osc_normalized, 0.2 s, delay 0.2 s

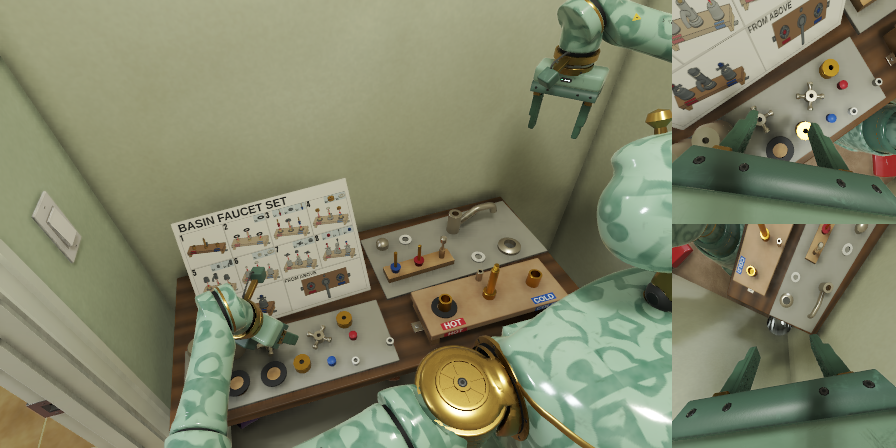R 506 -157 1207, 0 -1 -100, 76 65 0, 70. L 378 472 950, 30 -29 -91, -70 -71 0, 70. Base. Camera -97 381 1675, 71 -9 -70, -23 -97 -10

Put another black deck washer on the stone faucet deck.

[0.000, 0.000, 0.000, 0.000, 0.000, 0.000, -0.27, -0.111, 0.237, -0.073, -0.051, -0.073, 0.106, -0.28, 0.000, 0.000, 0.000]
